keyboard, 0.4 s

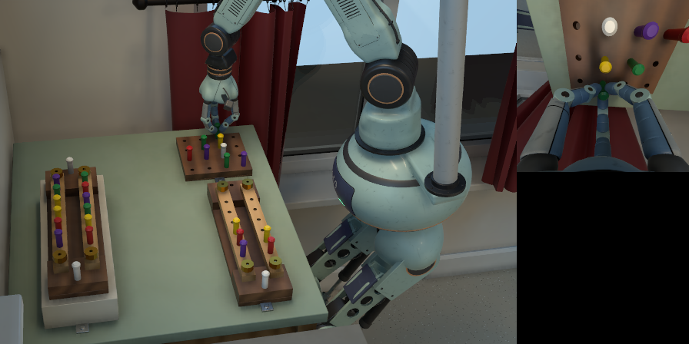R -44 1098 1699, 0 100 0, -98 0 22, 7, tips 0 -11 146, 10 6 146, -10 5 147. Base. Camera 1155, 3 59 81, 100 -5 0

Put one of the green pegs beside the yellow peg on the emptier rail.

> d7 r52 s24 x7
